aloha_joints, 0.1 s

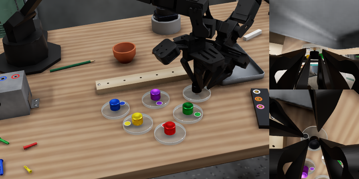R joints 53 49 49 0 82 125, 398 -21 754, 0 0 -100, 95 30 0, 23. L joints 56 29 108 -1 -12 1, 381 0 742, 46 -68 -58, 83 56 0, 36. Camera 1090 -263 1258, -81 10 -57, 18 98 -9
[0.970, 0.513, 1.882, -0.023, -0.210, 0.018, 0.55, 0.925, 0.854, 0.859, 0.002, 1.428, 2.188, 0.36]

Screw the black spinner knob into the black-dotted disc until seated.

[0.970, 0.513, 1.882, -0.023, -0.210, 0.018, 0.55, 0.925, 0.854, 0.859, 0.000, 1.427, 2.606, 0.28]
